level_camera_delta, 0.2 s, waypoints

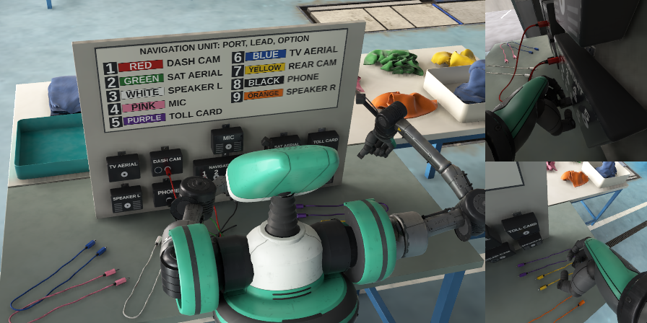R 388 1009 1495, -42 91 0, 56 26 79, 12, tips 17 28 106, 18 66 107, 6 43 75, -10 40 66, -21 39 60. L 12 1196 1554, -15 85 51, 96 1 27, 14, tips 17 -27 107, 17 -67 108, 6 -44 73, -10 -41 64, -22 -40 57. Base. Camera 1272, 2 57 82, 100 -3 0

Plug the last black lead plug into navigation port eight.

R500500500500500500501t500499500i500500499m500500500r500501500l500500500 L501500494500500500499t500499500i499501500m500500504r500500505l500500501 B500500500
